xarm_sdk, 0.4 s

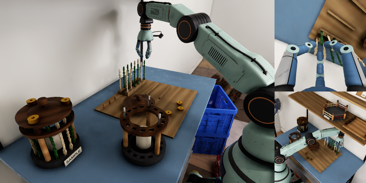R 556 -321 983, 0 0 -100, 0 100 0, 23, tips 0 -20 147, 17 9 146, -17 9 146. Base. Camera 103 558 1258, 44 -77 -47, -87 -50 0
arm.set_servo_cartesian([555.5, -320.6, 983.3, 179.7, -0.3, -179.8])
arm.set_gripper_position(138)
arm.move_thumb(0.0, -20.0, 146.8)
arm.move_index(16.9, 9.2, 146.3)
arm.move_middle(-16.9, 9.3, 146.2)
base.move(0.0, 0.0, 0.0)

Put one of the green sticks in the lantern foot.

arm.set_servo_cartesian([556.8, -321.1, 966.5, 180.0, 0.4, -179.8])
arm.set_gripper_position(140)
arm.move_thumb(0.0, -19.6, 146.0)
arm.move_index(17.2, 9.5, 146.4)
arm.move_middle(-17.2, 9.7, 146.3)
